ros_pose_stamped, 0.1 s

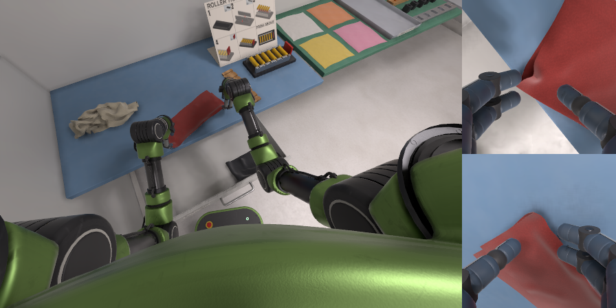R 695 -67 850, 24 18 -95, -97 -6 -25, 34, tips 0 -26 145, 12 26 147, -12 25 147. L 509 207 863, 14 10 -99, 93 -34 9, 34, tips 0 26 145, 12 -25 147, -12 -25 146. Base. Head -9 66. Camera 92 -9 1544, 40 -6 -91, -15 -99 0
right_pose: {position: {x: 0.6949, y: -0.0666, z: 0.8502}, orientation: {x: -0.727, y: 0.670, z: -0.028, w: 0.150}}
right_gripper: {position: 0.0345}
right_thumb: {thumb_x: 0.0000, thumb_y: -0.0262, thumb_z: 0.1455}
right_index: {index_x: 0.0115, index_y: 0.0261, index_z: 0.1468}
right_middle: {middle_x: -0.0115, middle_y: 0.0247, middle_z: 0.1465}
left_pose: {position: {x: 0.5086, y: 0.2068, z: 0.8625}, orientation: {x: -0.815, y: -0.573, z: -0.085, w: 0.002}}
left_gripper: {position: 0.0342}
left_thumb: {thumb_x: 0.0000, thumb_y: 0.0263, thumb_z: 0.1453}
left_index: {index_x: 0.0115, index_y: -0.0251, index_z: 0.1466}
left_middle: {middle_x: -0.0115, middle_y: -0.0250, middle_z: 0.1464}
base: {forward: 0.0000, left: 0.0000, turn_left: 0.000}
head: {pan: -0.149, tilt: 1.149}

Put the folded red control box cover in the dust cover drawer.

right_pose: {position: {x: 0.6873, y: -0.0667, z: 0.8781}, orientation: {x: -0.687, y: 0.718, z: -0.018, w: 0.113}}
right_gripper: {position: 0.0394}
right_thumb: {thumb_x: 0.0000, thumb_y: -0.0292, thumb_z: 0.1455}
right_index: {index_x: 0.0115, index_y: 0.0281, index_z: 0.1468}
right_middle: {middle_x: -0.0115, middle_y: 0.0287, middle_z: 0.1465}
left_pose: {position: {x: 0.5369, y: 0.2228, z: 0.8867}, orientation: {x: -0.851, y: -0.522, z: -0.062, w: 0.005}}
left_gripper: {position: 0.0393}
left_thumb: {thumb_x: 0.0000, thumb_y: 0.0293, thumb_z: 0.1453}
left_index: {index_x: 0.0115, index_y: -0.0281, index_z: 0.1466}
left_middle: {middle_x: -0.0115, middle_y: -0.0280, middle_z: 0.1464}
base: {forward: -0.0002, left: 0.0001, turn_left: 0.000}
